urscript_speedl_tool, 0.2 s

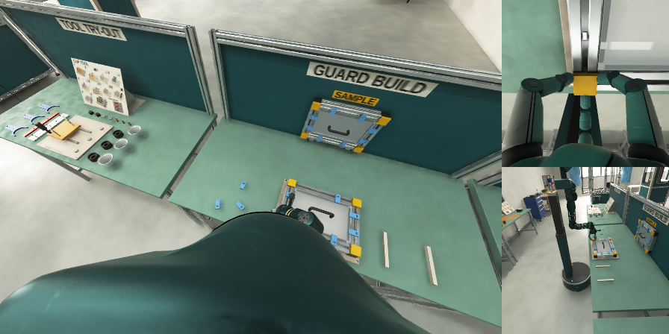R 139 773 180, 0 100 1, 65 1 -76, 39, tips 0 -29 152, 25 14 151, -21 12 151. Base. Camera 842, 0 85 53, 100 0 0

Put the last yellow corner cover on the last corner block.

speedl(in_tool([0.000, 0.000, 0.004, 0.00, 0.00, 0.00]), a=5)
rq_move(214)
set_thumb([0.000, -0.037, 0.015])
set_index([0.037, 0.037, 0.021])
set_middle([-0.016, 0.016, 0.009])
set_base([0.000, 0.000, 0.00])
